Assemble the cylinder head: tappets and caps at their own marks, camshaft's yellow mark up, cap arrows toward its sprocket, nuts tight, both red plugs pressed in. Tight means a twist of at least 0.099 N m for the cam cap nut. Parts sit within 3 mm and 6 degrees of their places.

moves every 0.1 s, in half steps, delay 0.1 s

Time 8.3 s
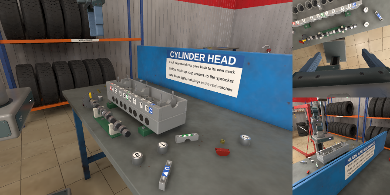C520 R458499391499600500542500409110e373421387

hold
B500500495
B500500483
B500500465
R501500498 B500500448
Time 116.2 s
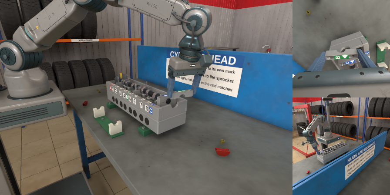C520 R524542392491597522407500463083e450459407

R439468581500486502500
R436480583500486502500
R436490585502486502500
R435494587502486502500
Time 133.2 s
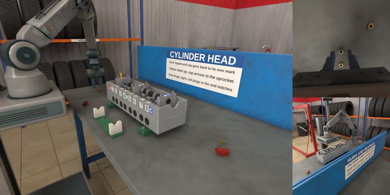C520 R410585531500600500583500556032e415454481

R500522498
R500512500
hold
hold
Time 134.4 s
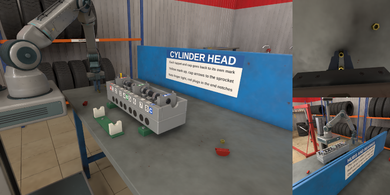C520 R411586531500600500583500556012e415455482

R522446470
R536436452500498500500
R547430438500494500500
R551430431498494500500
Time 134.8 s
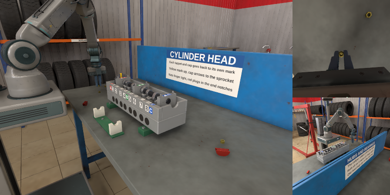C520 R417575522501600501582499558012e417445469

R554432427498494500500
R556436426498492500500
R558438426500492500500
R558440424500492500500
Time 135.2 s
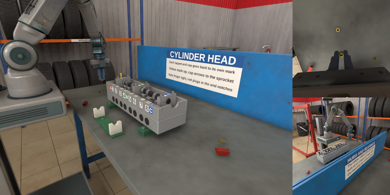C520 R429561507501600500578499562012e417435450

R556442424498492500500
R559442422498494500500
R559446422500494500500
R561448421500492500500
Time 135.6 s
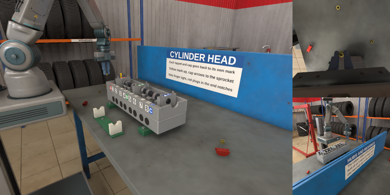C520 R442548489501600501575499566012e412428434

R561452419498492500500
R563458419498492500500
R561470421
R556486426500496500500e499500463
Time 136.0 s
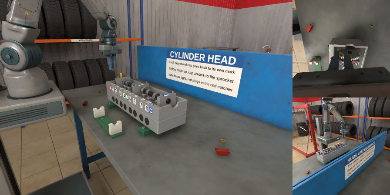C520 R454540474500600500572500570012e407425425

R539506449500496500500
R522520472
R508516491
hold
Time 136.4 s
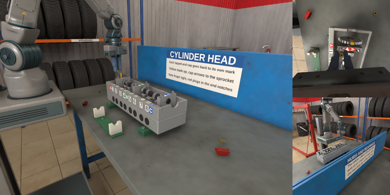C520 R459542467500600500570500571012e410427421

R498500500
hold
R500502500
R500512500
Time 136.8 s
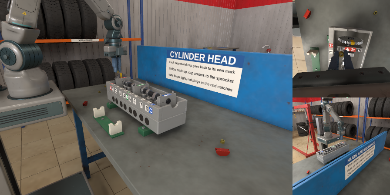C520 R459543467501600500571499571012e410426421

R500522500
R500526500
R500526500
R500522500
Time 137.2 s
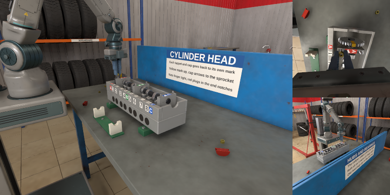C520 R459547467500600500571500571012e413428422

R500518500
R500510500
R500504500498508500500
R500504500500550502500
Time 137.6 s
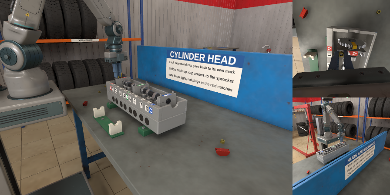C520 R459549467501600500574500567012e415429422

R500504500500596502500
R500504500500620500500
R500504500500624500500
R500504500502626500500
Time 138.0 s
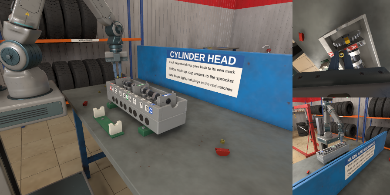C520 R459550467500600499600500501012e412428427

R498504500502626500500
R498504500502626500500
R498504500502626502500
R498504500502626502500
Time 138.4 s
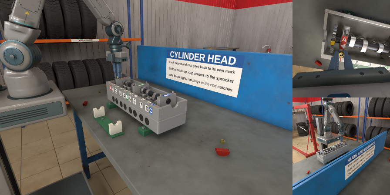C520 R459550467500600500563500423012e409427432

R498504500502626500500
R498504500502628500500
R498504500502628500500
R498504500502626502500
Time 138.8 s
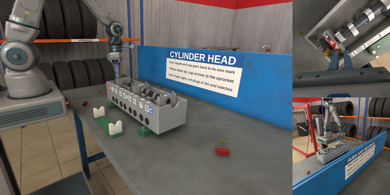C520 R459550467500600500479500402012e407427436

R498504500502626502500
R498504500502626500500
R498504502502626500500e493500513
R498504502502626500500
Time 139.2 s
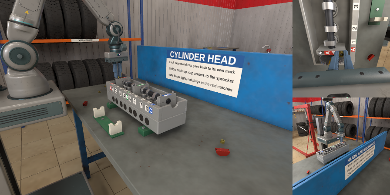C520 R459550467500600500410500455012e405427440

R498504502502626500500
R498504502502626500500
R498504502502618500500
R498504502502576500500
